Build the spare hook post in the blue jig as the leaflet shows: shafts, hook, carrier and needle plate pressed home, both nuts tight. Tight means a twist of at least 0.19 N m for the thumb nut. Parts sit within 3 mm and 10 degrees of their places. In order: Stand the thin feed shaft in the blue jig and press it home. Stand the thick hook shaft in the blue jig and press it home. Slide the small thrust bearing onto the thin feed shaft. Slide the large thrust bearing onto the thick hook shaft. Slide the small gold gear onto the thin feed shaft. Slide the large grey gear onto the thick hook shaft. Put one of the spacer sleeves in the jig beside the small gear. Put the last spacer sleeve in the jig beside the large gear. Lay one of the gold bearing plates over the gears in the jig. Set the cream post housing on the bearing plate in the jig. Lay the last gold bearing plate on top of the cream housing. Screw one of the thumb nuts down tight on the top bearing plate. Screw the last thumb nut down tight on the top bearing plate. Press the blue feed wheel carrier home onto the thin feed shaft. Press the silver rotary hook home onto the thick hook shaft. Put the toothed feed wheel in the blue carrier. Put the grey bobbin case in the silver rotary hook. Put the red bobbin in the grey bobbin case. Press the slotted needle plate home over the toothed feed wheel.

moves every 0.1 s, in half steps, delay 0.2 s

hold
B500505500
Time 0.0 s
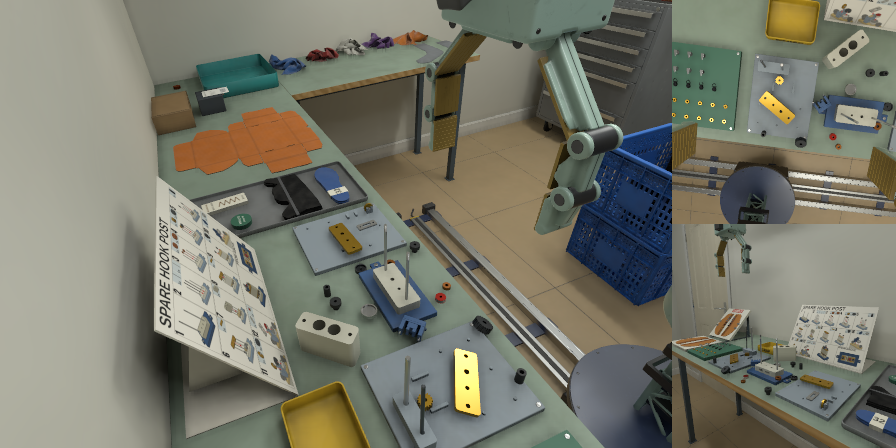C538 R537563347500600500465500594176e640427373

B500517500
B500529500
B500533500
B500526500
hold
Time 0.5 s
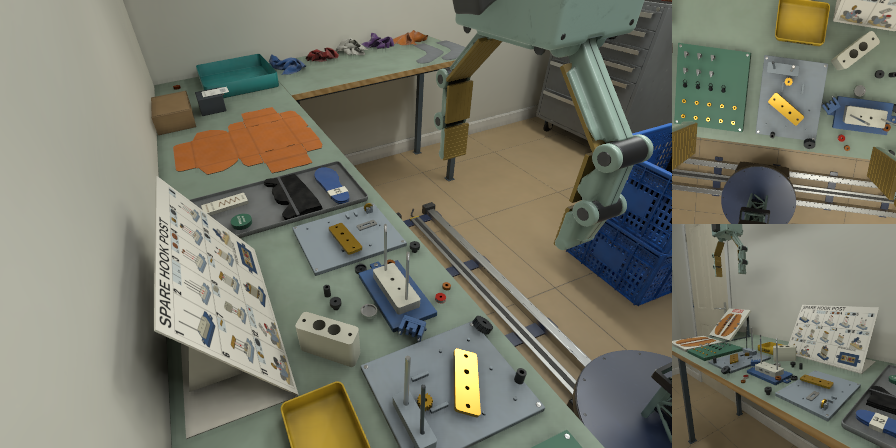C538 R541563337500600500465500594176e644427364

hold
hold
hold
hold
hold
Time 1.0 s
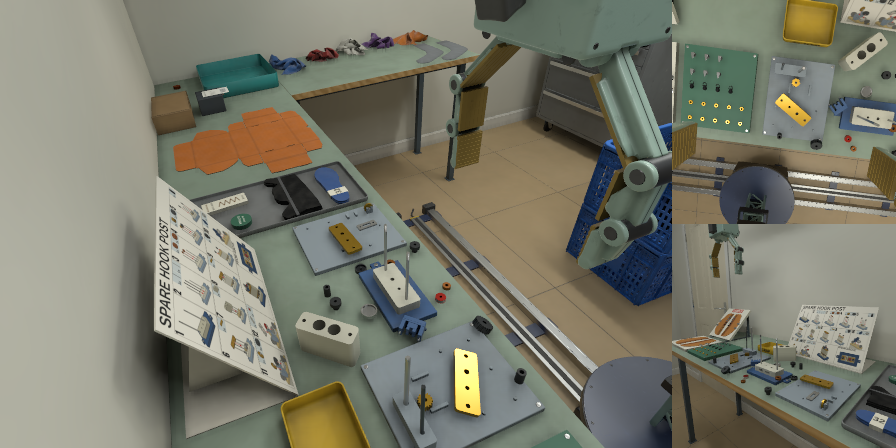C538 R542563335500600500465500594176e645427362

R494510497500504500460
R487522493500512500460
R476544487499522499460
R466560483499530499460
R458576480499536499460
R453584476500542500460
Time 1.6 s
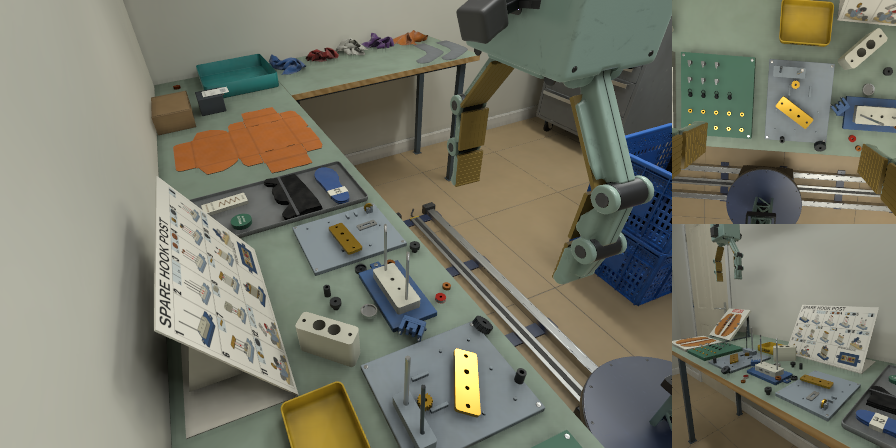C538 R539570333501600500476501597146e637431359

R452586475500544500460
R452588475500544500460
R452586477499542501460
R455582477499540501460
R460570480499534501460
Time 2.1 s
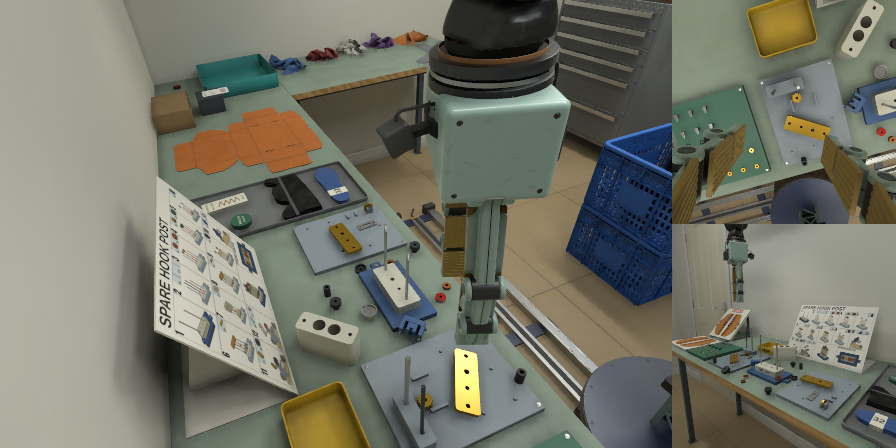C538 R526592327504600500514500599074e617445353

R469556483500528503468
R480536489499520504500
R487520493499512504500
R494508500
R497502500
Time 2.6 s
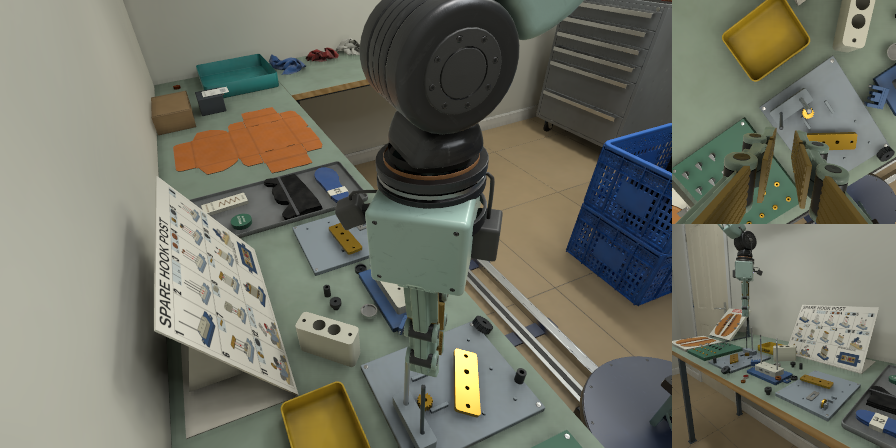C538 R518607322504600499539500592020e606453349

R500500500
hold
R500502500500502500500
R501510499500510500500
R501524499500518500500
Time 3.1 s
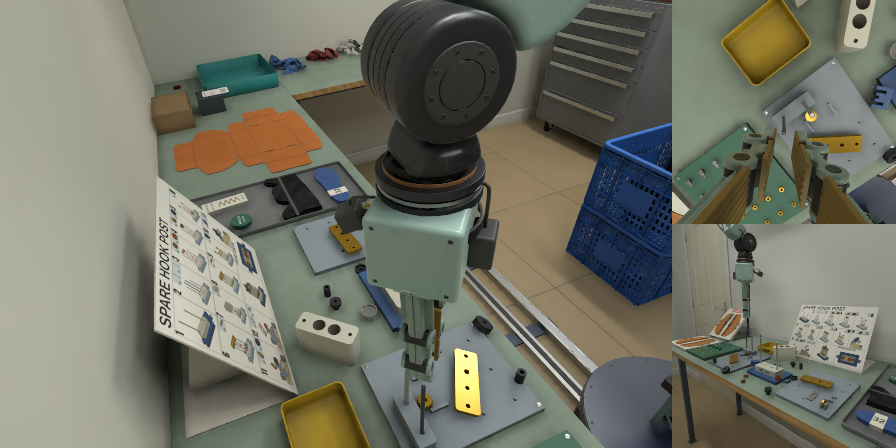C538 R518608322503600498540500591020e606453349

R503540497500528500500
R504550499500532500500
R504548499500526500500
R503542500500516500500
R500536500500508500500
